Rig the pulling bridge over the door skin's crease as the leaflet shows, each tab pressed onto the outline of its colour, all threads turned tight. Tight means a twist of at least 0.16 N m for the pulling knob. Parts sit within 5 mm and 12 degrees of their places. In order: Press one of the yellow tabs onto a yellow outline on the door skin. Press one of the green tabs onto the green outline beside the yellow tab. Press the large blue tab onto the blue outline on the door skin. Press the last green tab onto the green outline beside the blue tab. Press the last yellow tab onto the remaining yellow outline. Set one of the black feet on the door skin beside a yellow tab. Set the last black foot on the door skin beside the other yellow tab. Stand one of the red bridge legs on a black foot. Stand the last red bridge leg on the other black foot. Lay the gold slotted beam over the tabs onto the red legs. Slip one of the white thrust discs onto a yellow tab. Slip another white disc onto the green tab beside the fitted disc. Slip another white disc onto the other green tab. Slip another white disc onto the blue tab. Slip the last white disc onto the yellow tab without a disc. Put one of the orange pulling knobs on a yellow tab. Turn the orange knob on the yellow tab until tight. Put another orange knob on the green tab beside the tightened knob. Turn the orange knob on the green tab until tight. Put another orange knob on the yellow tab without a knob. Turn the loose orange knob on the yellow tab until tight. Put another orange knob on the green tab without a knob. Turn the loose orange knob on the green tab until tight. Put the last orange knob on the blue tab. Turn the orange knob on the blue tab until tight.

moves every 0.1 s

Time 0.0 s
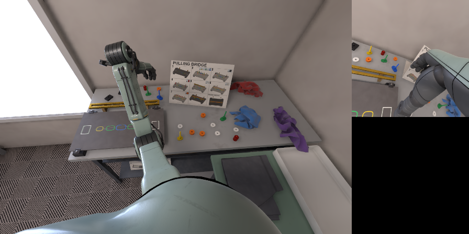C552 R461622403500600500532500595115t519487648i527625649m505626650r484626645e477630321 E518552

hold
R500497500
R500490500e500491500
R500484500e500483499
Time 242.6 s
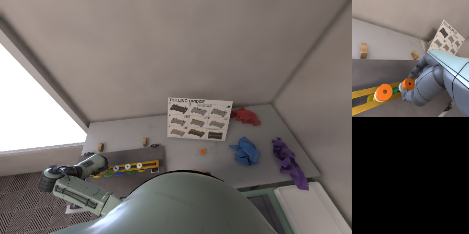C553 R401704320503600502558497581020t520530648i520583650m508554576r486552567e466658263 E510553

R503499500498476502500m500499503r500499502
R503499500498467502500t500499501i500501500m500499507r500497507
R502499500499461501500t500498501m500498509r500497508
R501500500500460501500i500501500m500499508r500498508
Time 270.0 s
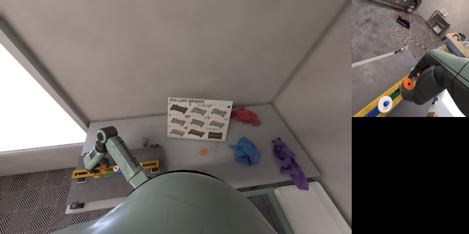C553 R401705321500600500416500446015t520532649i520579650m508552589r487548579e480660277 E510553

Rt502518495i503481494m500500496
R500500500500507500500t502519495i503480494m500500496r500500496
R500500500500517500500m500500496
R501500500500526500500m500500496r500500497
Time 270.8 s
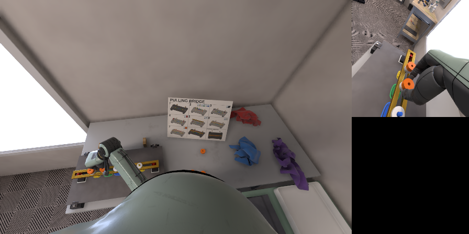C553 R401705321501600500400501509013t519532648i520578650m508552579r487549571e491665263 E510553

R501500499501532500500m500501497r500501497
R501500499501531500500
R501500499501530500500
R501500499501530500500m500501499r500502499
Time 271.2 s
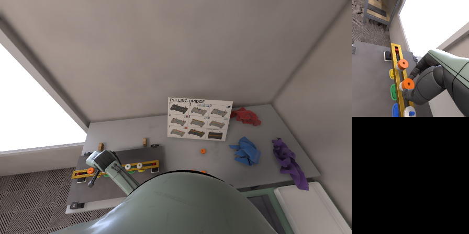C553 R402705321500600500416500554014t519533648i520578650m508553576r487550568e495667256 E510553

R501500499501530500500
R501500499500530500500
R500500499500530500500
R500500499500529499500
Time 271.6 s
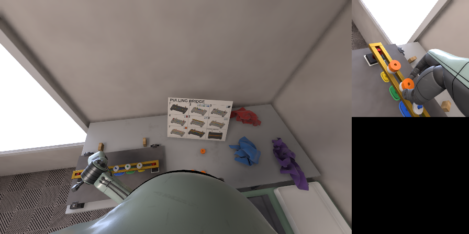C553 R402705321499600500444500583014t519533648i520578650m508554576r487552567e494667255 E510553

R500500499500531499500
R500500499500534499500
R500500499500535499500
R500500499500537499500
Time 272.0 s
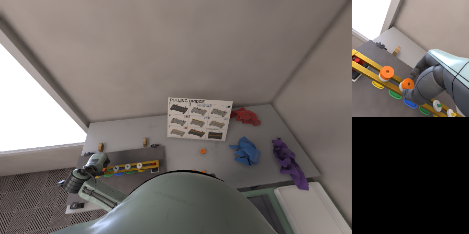C553 R402705321499600500497500600014t519533648i520578650m508554576r487552567e485665257 E510553

R500500499500540499500
R500500499500539499500t502513497i502486496
R500500499500532499500t501504499i501496499
R500500499499523499500t500499500i500501500
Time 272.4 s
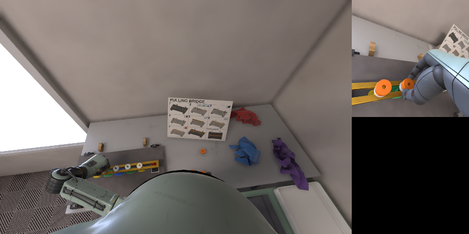C553 R402706320499600501547500589014t519533648i520578650m508554576r487552567e471660261 E510553

R500500499499512499500
Rt500499500
Ri499500500
Rt500496500i499503500
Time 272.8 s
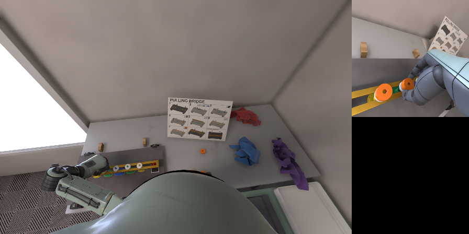C553 R402706320500600501560500580017t518531648i520581650m508554576r487552567e467659263 E510553

Rt501494500i499505499m500499505r500498504
Rt501496500i499505499m500498508r500499506
R500499500500499500500t501499500i500503500m500499510r500499506
R500499500500490500500i500501500m500500507r500499506
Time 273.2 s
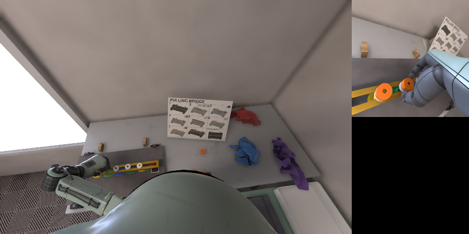C553 R402705320500600500557500582024t519527648i520586650m508552585r487551573e467659263 E510553

R500500500500478500500i500499500m500500503r500498505
R501500500500469500500m500500503r500498505
R501500500500463500500
R501500500500461500500m500500503
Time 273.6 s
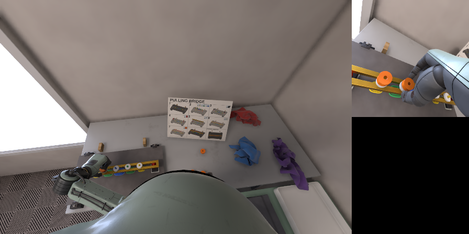C553 R402706320501600500511500599023t519527648i520586650m508552588r487548579e479663259 E510553

R500500501500463501500r500500501
R500500501500465501500
R500500500500466501500
R500500500500468501500
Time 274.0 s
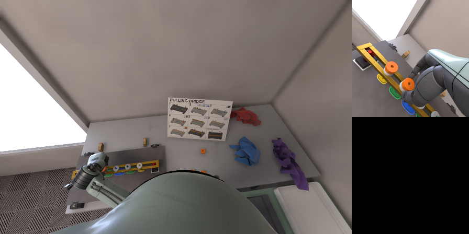C553 R402706320501600500464501593023t519527648i520586650m508552589r487548580e491666256 E510553

R500500500500470501500
R500500500500470501500
R500499501500470501500
R500500501500471501500
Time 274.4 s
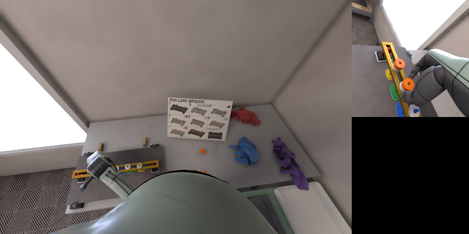C553 R402705321501600501422500563023t519527648i520586650m508552589r487548580e495667255 E510553

R500500500500471501500
R500500500499471501500
R500500501499470500500
R499500501500468500500
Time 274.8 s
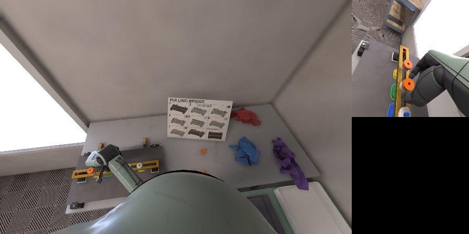C553 R401706321500600501402500521023t519527648i520586650m508552589r487548580e493666260 E510553

R499500500499467500500
R500500500499469500500t500502500i500498500
R500499501499474500500t500503500
R500499501499481500500t500500501i500501500
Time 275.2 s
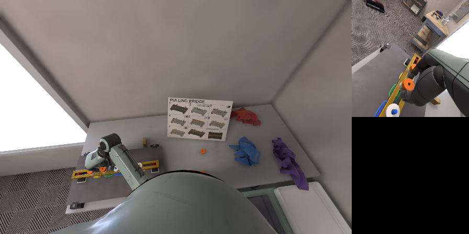C553 R401706321500600501402500481021t520528648i520584650m508552589r487548580e487664268 E510553

R500499500499490499500t500502500i500498500
Rt500504500i500496500
R500500500500500500500t500506499
Rt500505500i501496500
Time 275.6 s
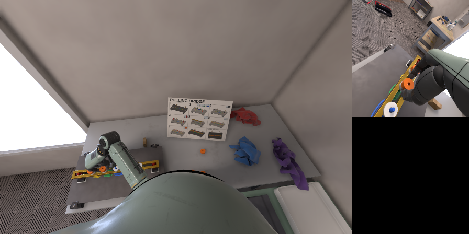C553 R401706321500600500404500472016t519531649i520581650m508552589r487548580e485663271 E510553

Rt500499500i501496500
Rt500501500i500498500
Rt501510497i501490497m500501498r500500498
Rt502520495i502483495m500499496r500500496
Rt502523493i503479493m500500496
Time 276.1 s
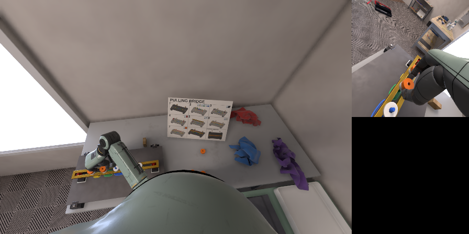C553 R401706321500600500404500472015t520532648i520579650m508552588r487549579e486663271 E510553

R500500500500504500500i503480494m500500496r500500496
R500500500500512500500t502522494m500500496r500500497
R500499499500521500500m500500496r500500497
R500500499500528500500m500500496r500501497
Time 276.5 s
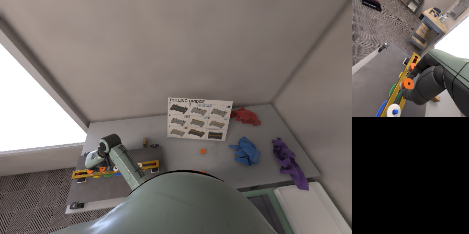C553 R401706321500600500401500490013t519533648i520579649m509552582r487549573e488664267 E510553

R500500500501532500500
R501500499501533500500m500500496r500501497
R500500499501531500500
R500500500501530500500m500501497r500501497
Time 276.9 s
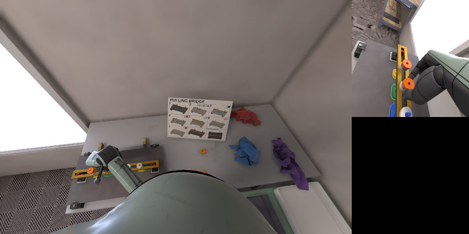C553 R402706321501600500407500538013t518533648i520579649m509552578r487550570e494666258 E510553

R500500500500530501500
R500500499500529500500
R500500499501529500500t504522494m500501499r500501499
R500500500501530500500
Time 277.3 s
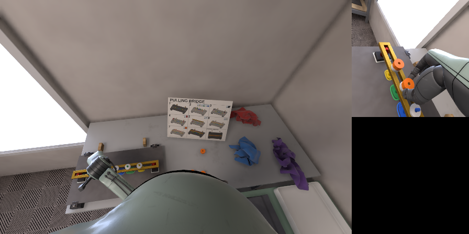C553 R402706320500600500433500575014t518534648i520579650m509553576r487551568e496667255 E510553

R500500499500530499500
R500500499500529499500
R500500500500527500500
R500500500500525499500
